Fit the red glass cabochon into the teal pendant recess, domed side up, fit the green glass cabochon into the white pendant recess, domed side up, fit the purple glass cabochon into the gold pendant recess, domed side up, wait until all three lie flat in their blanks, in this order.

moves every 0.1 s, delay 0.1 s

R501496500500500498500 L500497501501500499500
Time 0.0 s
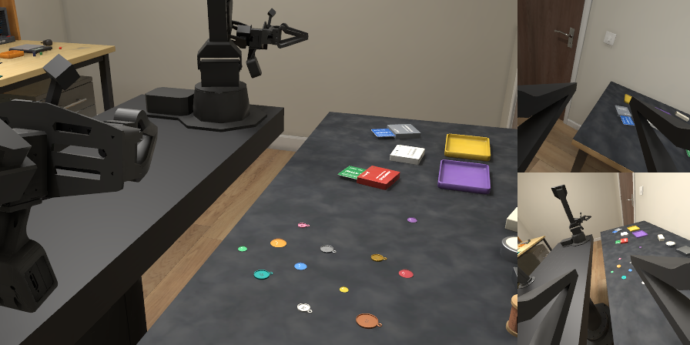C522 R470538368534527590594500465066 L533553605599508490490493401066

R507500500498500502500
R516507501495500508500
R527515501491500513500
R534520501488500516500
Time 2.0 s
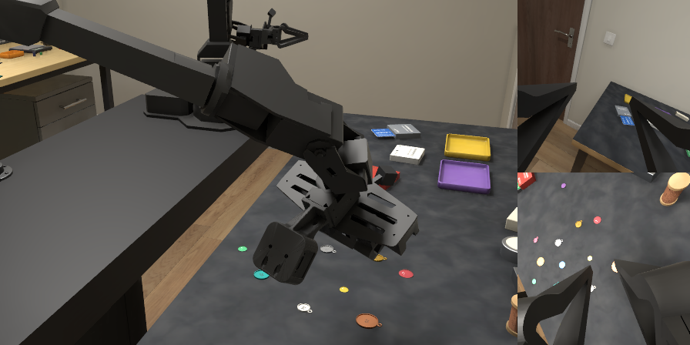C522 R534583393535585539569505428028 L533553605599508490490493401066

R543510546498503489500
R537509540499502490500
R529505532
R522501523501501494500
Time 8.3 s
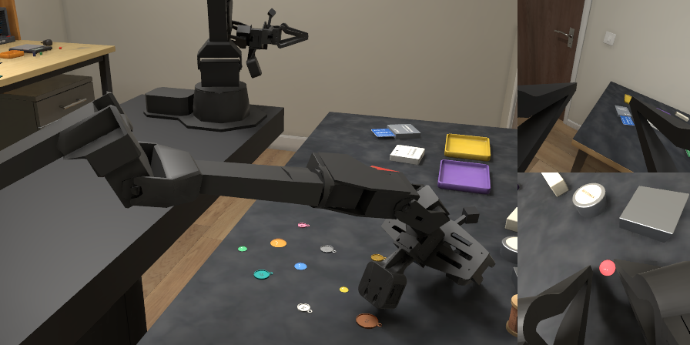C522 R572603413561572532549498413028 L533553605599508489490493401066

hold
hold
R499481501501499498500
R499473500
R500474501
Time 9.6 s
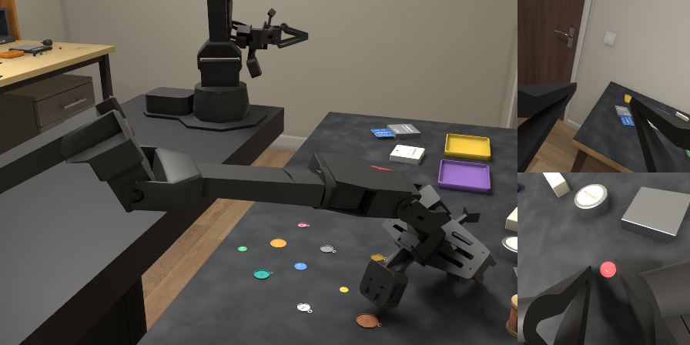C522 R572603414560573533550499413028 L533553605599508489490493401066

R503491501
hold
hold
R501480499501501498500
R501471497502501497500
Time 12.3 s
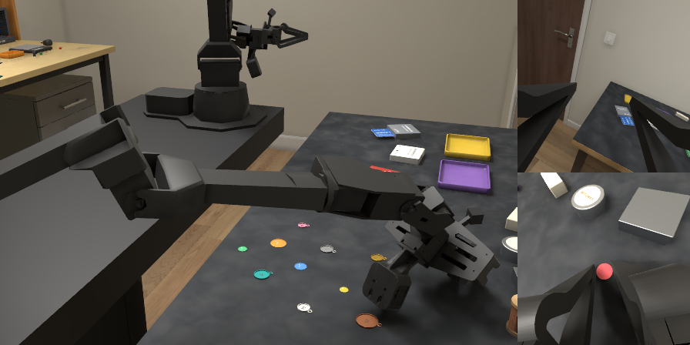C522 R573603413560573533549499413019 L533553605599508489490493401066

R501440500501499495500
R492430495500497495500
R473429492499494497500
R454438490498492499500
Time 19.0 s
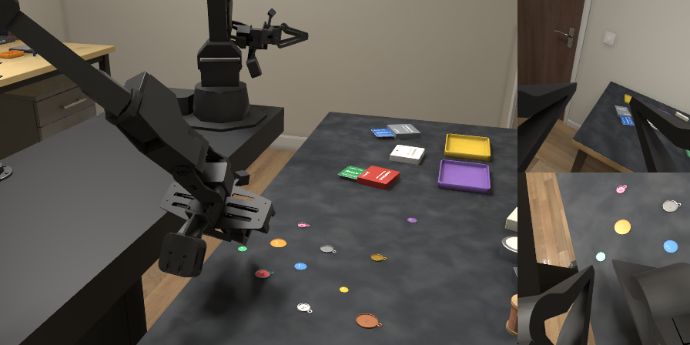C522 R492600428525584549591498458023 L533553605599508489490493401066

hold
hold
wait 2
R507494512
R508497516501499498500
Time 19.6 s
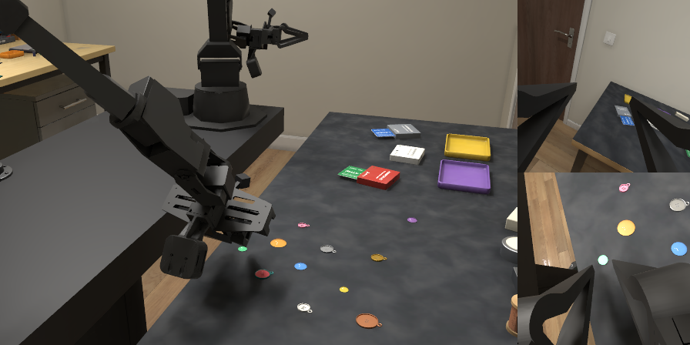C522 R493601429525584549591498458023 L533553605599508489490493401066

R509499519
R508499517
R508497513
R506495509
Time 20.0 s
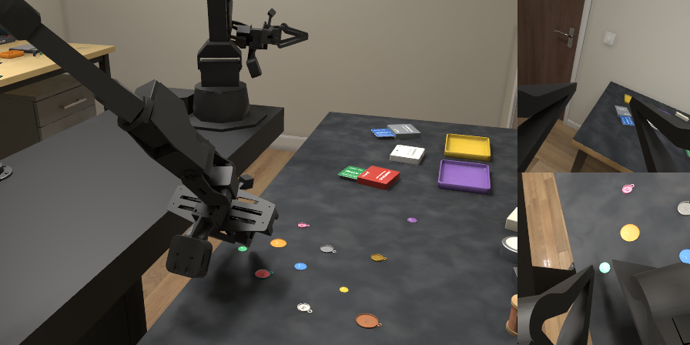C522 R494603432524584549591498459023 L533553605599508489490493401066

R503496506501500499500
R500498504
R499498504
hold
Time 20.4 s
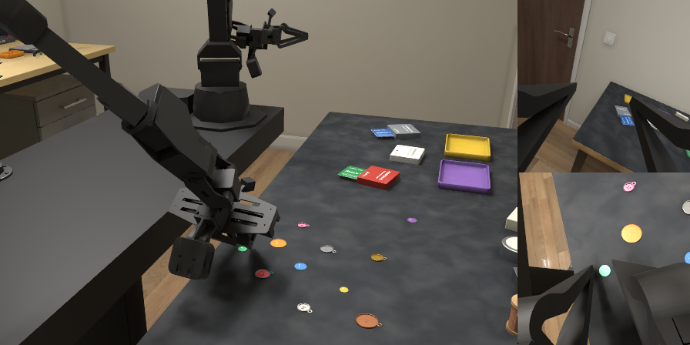C522 R494604433524584549591498458023 L533553605599508489490493401066

R499497503
hold
R499497503500499500500
hold
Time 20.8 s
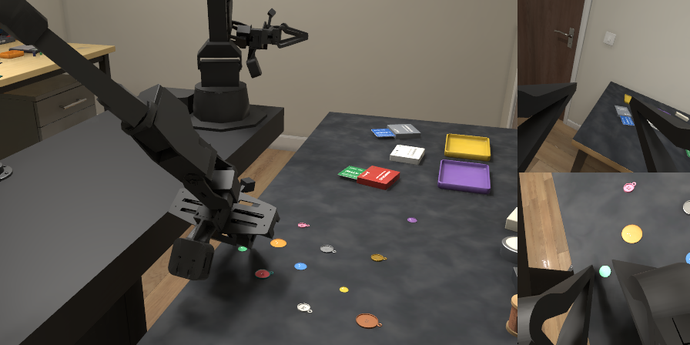C522 R494604433525584549591498458023 L533553605599508489490493401066

hold
R500497503500499500497
hold
R499497503501500500497
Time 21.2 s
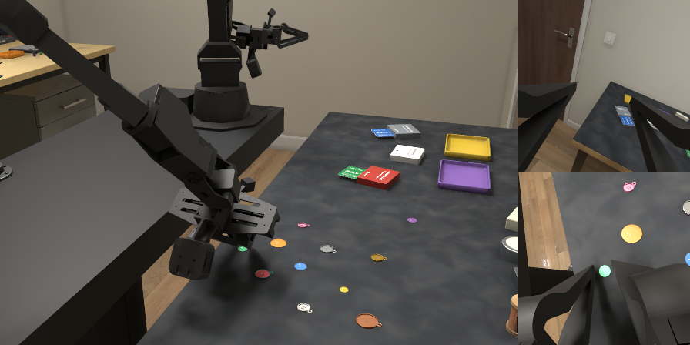C522 R494604433524584548591498459021 L533553605599508489490493401066

hold
R499497504501500500497
R499497503
R499497503500499499497
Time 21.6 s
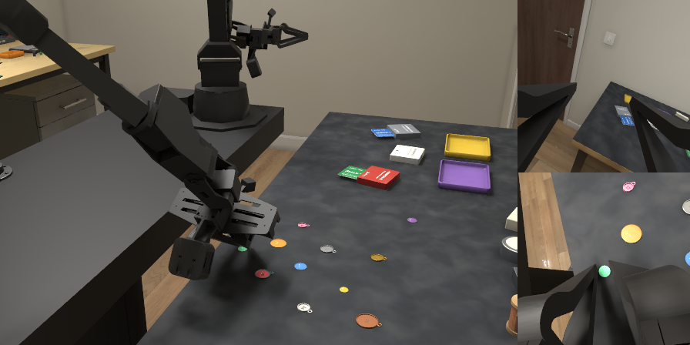C522 R494604433524584549591498458016 L533553605599508489490493401066

hold
R499497503500499499497
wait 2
R502484507502499498500
R506472508503500496500
R512459497502502497500
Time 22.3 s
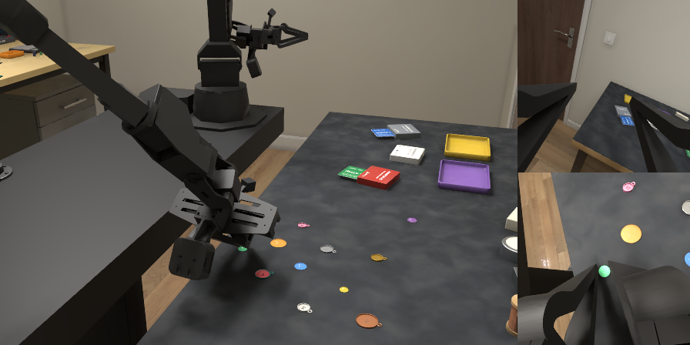C522 R494604433524584548591498458013 L533553605599508489490493401066

R519449483499506498500
R527451464495510500500
R532461448491513502500
R530473447490512502500
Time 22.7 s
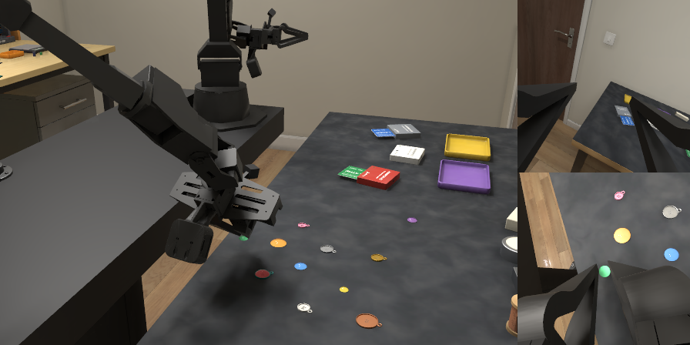C522 R497596426524587543588500452013 L533553605599508489490493401066

R525482455491510502500
R521487465492509502500
R520490469493508502500
R523494463492510503500
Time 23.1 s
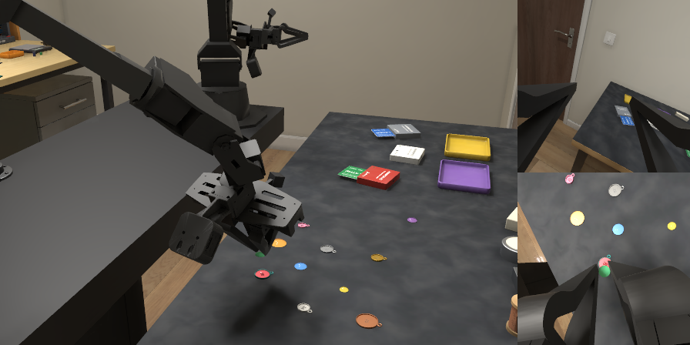C522 R502594411522593530581499441013 L533553605599508489490493401066

R527499455490511505500
R531504454491511504500
R532506461493509503500
R529507476496506501500
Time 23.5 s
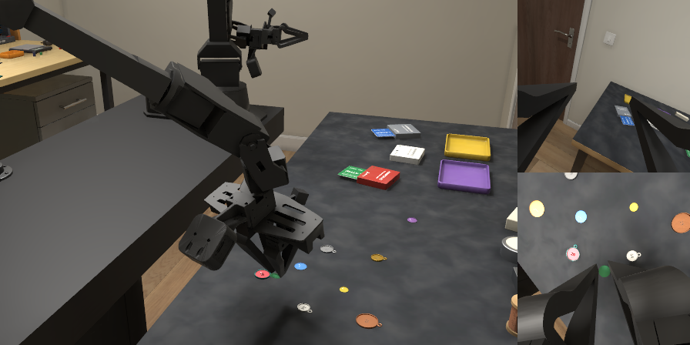C522 R509597398518597517574498433013 L533553605599508489490493401066

R524505491
R518501499
hold
hold
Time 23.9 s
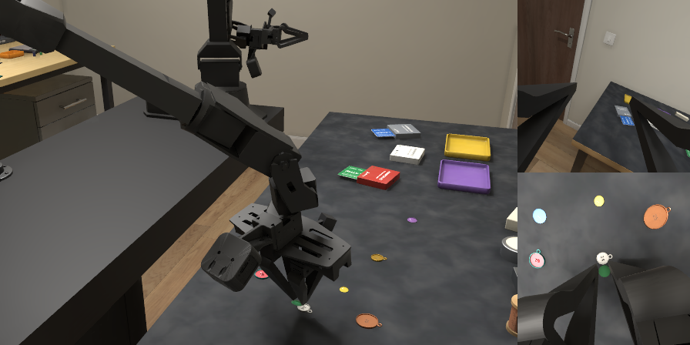C522 R514601394516598514572498431013 L533553605599508489490493401066

R508492501
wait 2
R507493505500500497500
R507494509
R508495511
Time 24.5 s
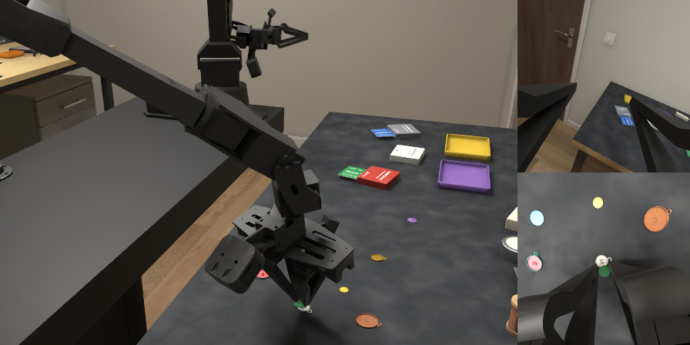C522 R514601394516598513572497431013 L533553605599508489490493401066

R508494512500499497500
R509493510
hold
hold
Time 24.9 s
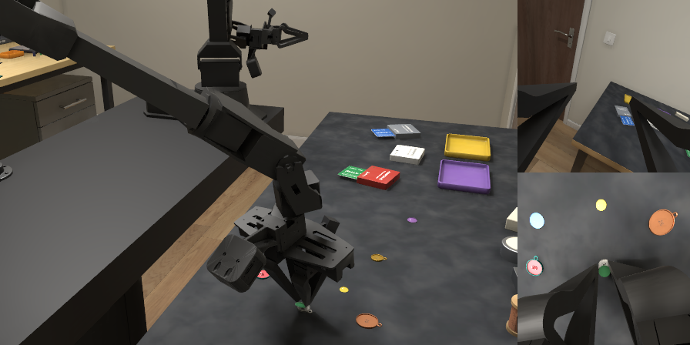C522 R515602396516598512572497431013 L533553605599508489490493401066

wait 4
R508492502502501498500
R510493500
R510493502
R510492504
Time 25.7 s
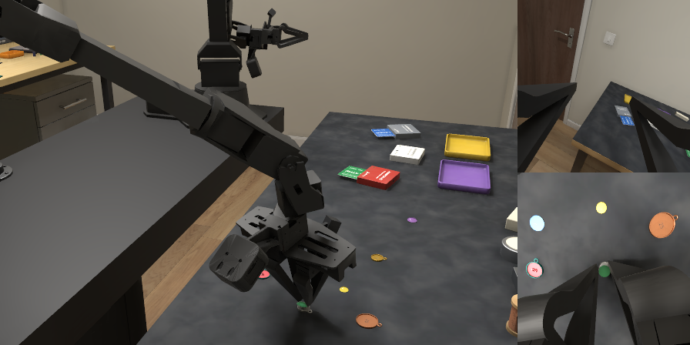C522 R515603396516598513572497431013 L533553605599508489490493401066

R509491506
R508491506501500497500
R507491506
hold
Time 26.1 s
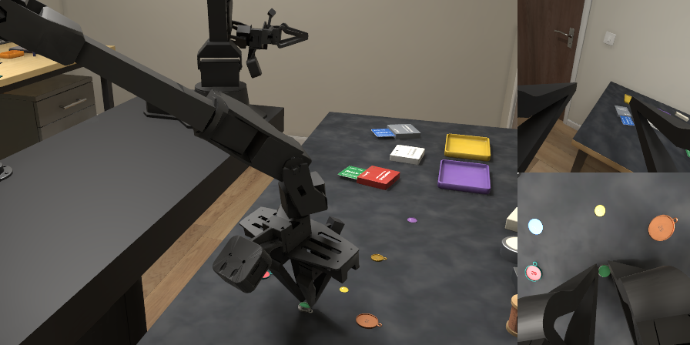C522 R516603396516598513572497430013 L533553605599508489490493401066

hold
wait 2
R507491506501500498509
hold
R506491505
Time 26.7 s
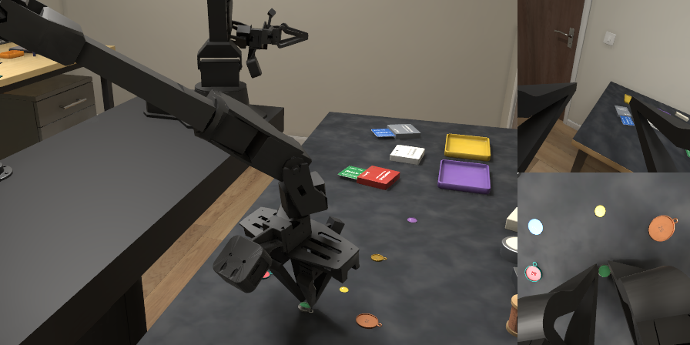C522 R516603396516598513572497431022 L533553605599508489490493401066

hold
hold
hold
R508480505502499496500 L509502497500506503500
R508470505502500495523 L517507492498512507500
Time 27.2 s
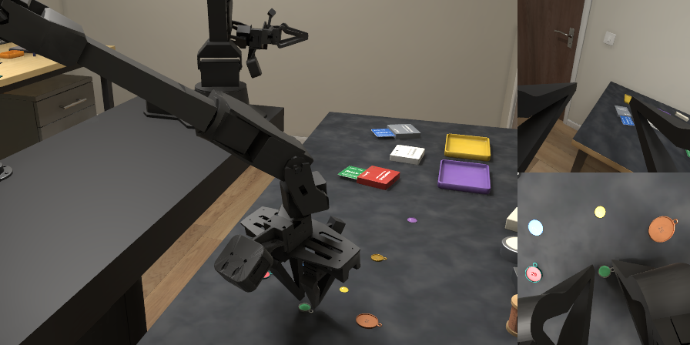C522 R516603396516598513572497431022 L533553605599508489489492401066

R506458500503501494500 L523511486497517511500
R502446494505503492500 L525512482497519512500
R494438485508504489500 L526513481498519513500
R485437474510506488500 L527513479499520513500
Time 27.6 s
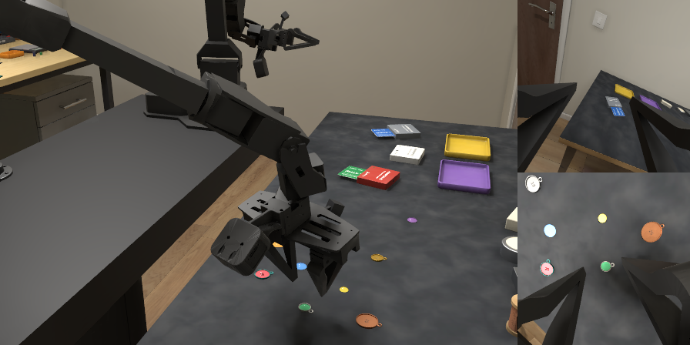C522 R515593396519597515571497430045 L540558599593520469472485405066

R477439465511506486500 L527514478500520514500
R470445459512507485500 L527514477501519514500
R462455457512507485500 L526514476502519514500
R456463456512507486500 L526514474504519513500
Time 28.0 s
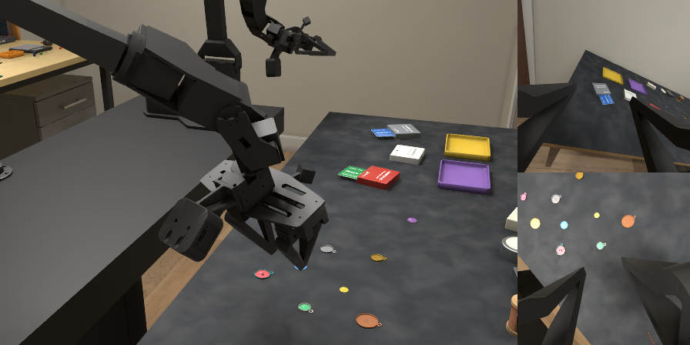C522 R505579384533591525567496425045 L548564591580533450455477413066

R455471459511507487500 L527515471505519513500
R456476464509506488500 L529515467506519513460
R461480472508506490500 L530515463507519512460
R468484480506505492500 L531515460509519511460
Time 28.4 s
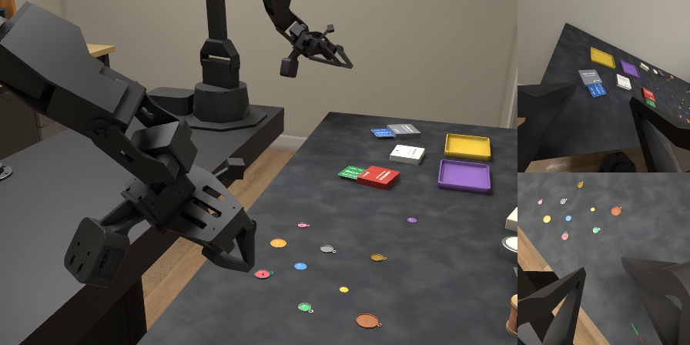C522 R491572372544584531562497422045 L556569580561547437442472423036

R479488488 L531515455510519510488
L531515451511519509500
L531514445512519508500
L531512441513518506500
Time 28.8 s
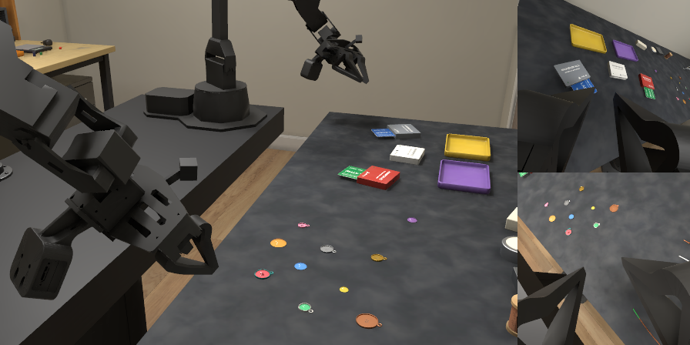C522 R485571369547582533560497420045 L565576565540561432431471434024

L529512438514518503500
L526512436513517501500
L523509434512516499500
L521506433511514498500
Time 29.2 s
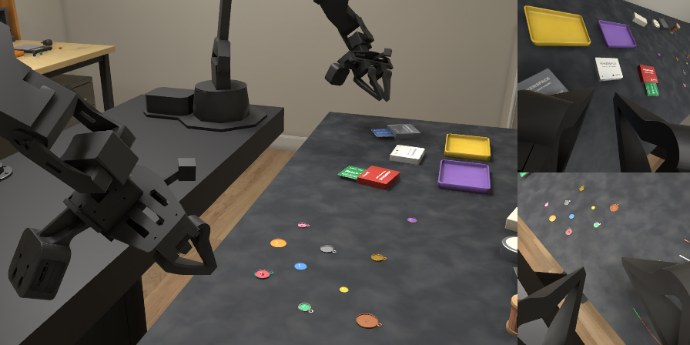C522 R485571369547582533560498420045 L572581545524572435421476444024

L517504431510513496500
L513504429508513495500
L509503426507512494500
L506502426506511494500
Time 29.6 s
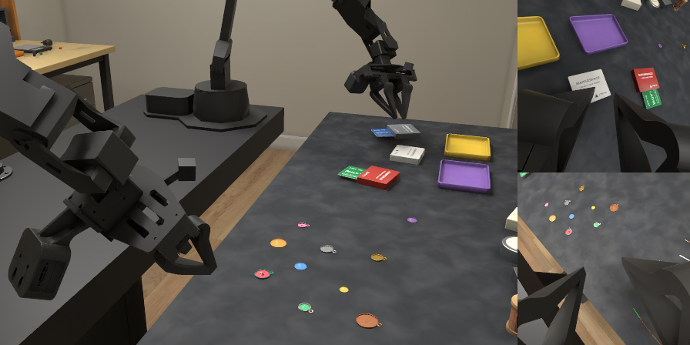C522 R485571369547582533560498420045 L575585523516578440413482454024

L502501426505511493500
L499500428504511493500
L495499426502510492500
L492498424501509492500
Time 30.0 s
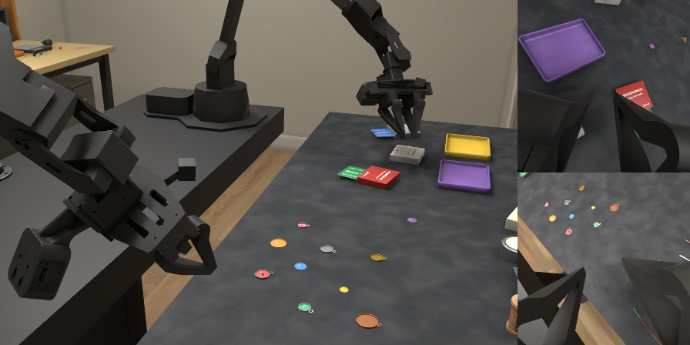C522 R485571369547582533560498420045 L573588501513581443407489464024

L489498424500509492500
L486498426500509492500
L485497430499508493500
L485496433498507493500
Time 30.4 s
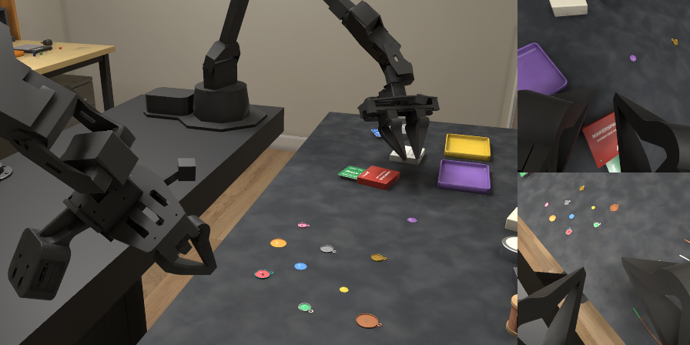C522 R485571369547582533560498420045 L568590479512581443404495473024

L487496441498505494500
L490497450497504495500
L494498461497503496500
L498498471
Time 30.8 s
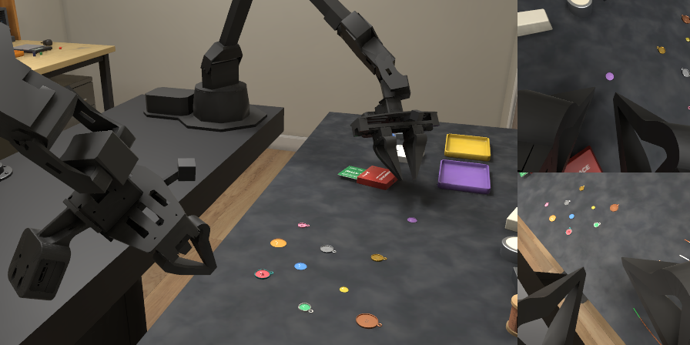C522 R485571369547582533560498420045 L563592463512581442402499479024

L502495480498500497500
hold
hold
hold
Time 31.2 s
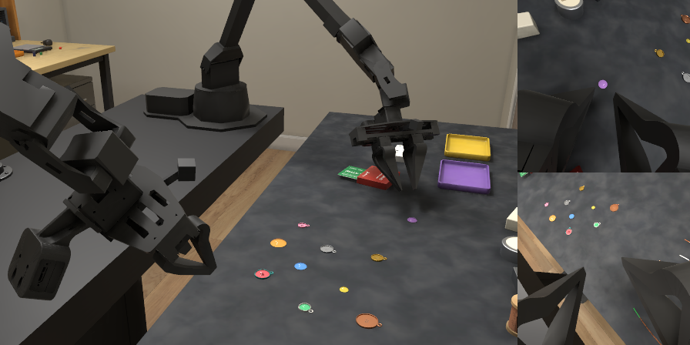C522 R485571369547582533560498420045 L562594460512581442402500479024

hold
L504496489497501498500
L505503484496501499500
L505509481
L505511480
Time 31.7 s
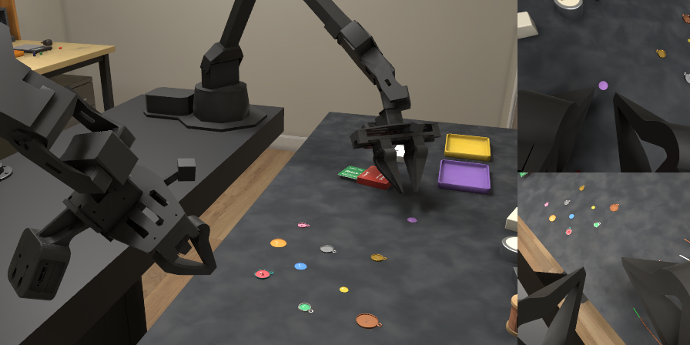C522 R485571369547582533560498420045 L563596458512580441402499479024

L504507481
L503500483
L503494486
hold
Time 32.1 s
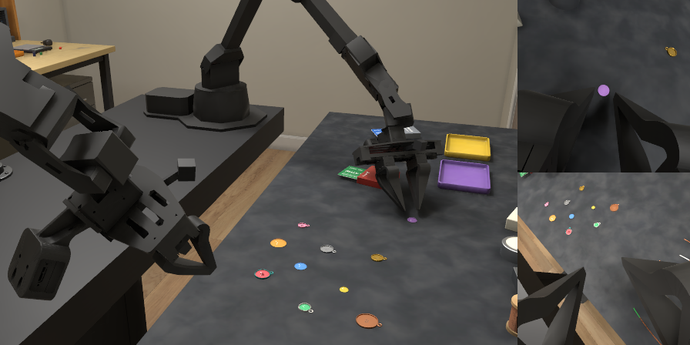C522 R485571369547582533560498420045 L563602455511580441402498479024

hold
hold
L503489492
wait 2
L504490490
L504492488
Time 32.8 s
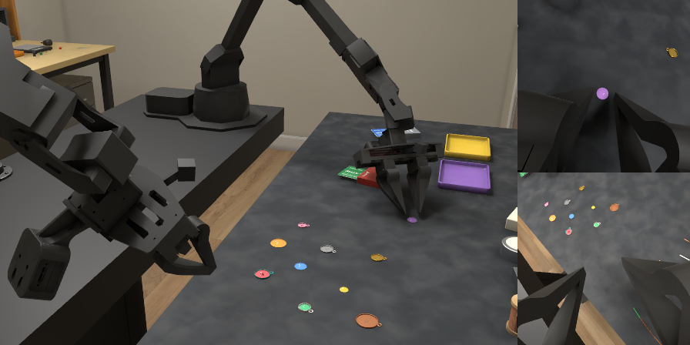C522 R485571369547582533560498420045 L563602454511580441402499480024

L504493487
L504492488
L504492489
L504492491
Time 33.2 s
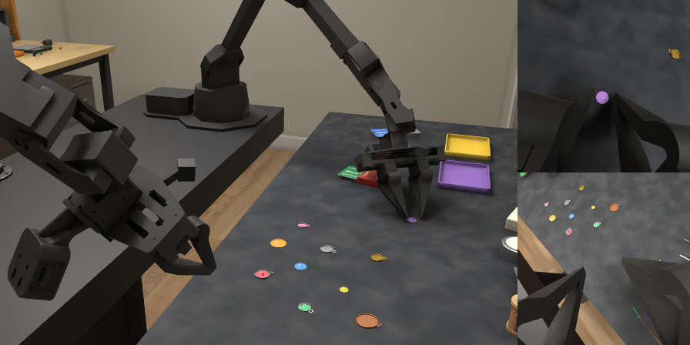C522 R485571369547582533560498420045 L564603453511580441402499480024

L502495494498500498500
L500497496499500499500
hold
hold
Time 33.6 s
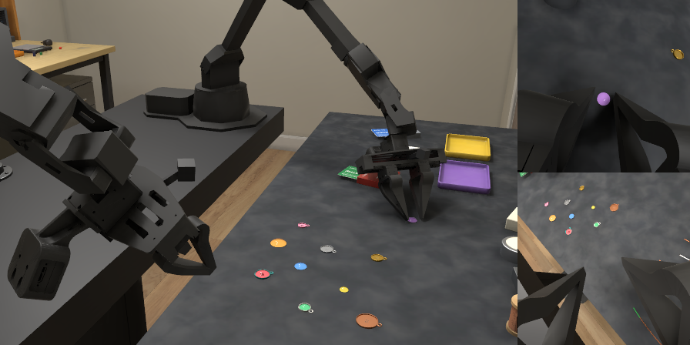C522 R485571369547582533560498420045 L564604453512580441402499479024

hold
L499496497499501499497
hold
L498496496499501499497
hold
L498496497499501500497
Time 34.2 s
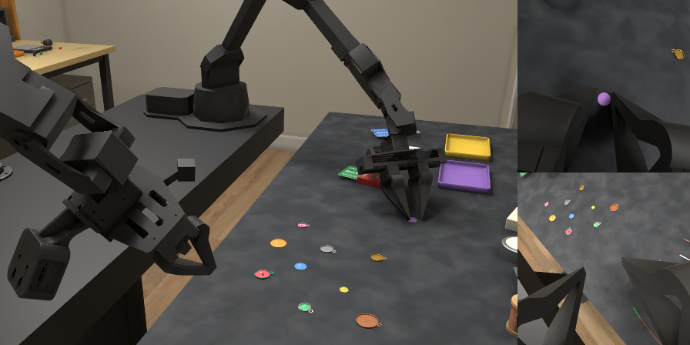C522 R485571369547582533560498420045 L564604453512580441402499480019

hold
L498496497500501500497
hold
hold
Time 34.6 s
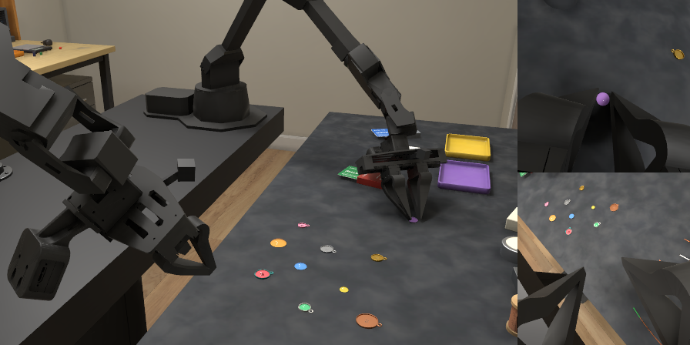C522 R485571369547582533560498420045 L564604453512580441402499480015

hold
L501480494497500498500
L502465490496501496500
L495453483498502496500
L486445474502503497500
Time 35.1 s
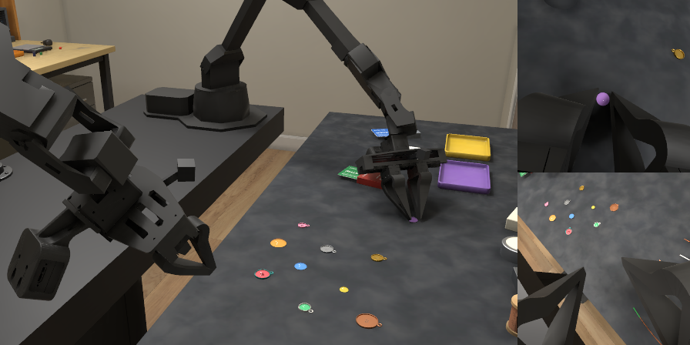C522 R485571369547582533560498420045 L564603453512580441402499480015

L473454461507506498500
L462470452513509498500
L458483448515510498500
L459497449516510499500
